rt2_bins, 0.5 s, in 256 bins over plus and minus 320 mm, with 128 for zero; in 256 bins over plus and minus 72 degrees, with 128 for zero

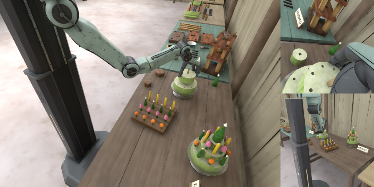R 516 569 192, -5 1 -100, 58 82 -2, 109, tips 20 -9 148, 27 120 151, 5 119 150, -16 115 145. Base. Camera 667 -457 847, -34 67 -66, 88 48 2

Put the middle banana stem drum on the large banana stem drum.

0 128 128 118 128 128 128 46 128 122 128 128 131 127 128 131 128 128 128 128 128 128 128
